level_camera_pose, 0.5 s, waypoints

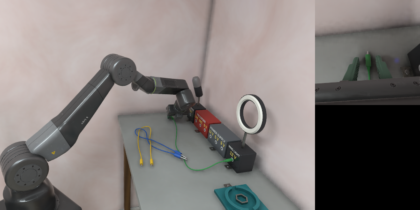R 114 532 1126, -18 71 68, 97 0 25, 36. Base. Camera 1373, 2 39 92, 100 -6 0
R529633531482571568597500525036 B500500500

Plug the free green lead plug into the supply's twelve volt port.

R528634532482571568597500525000
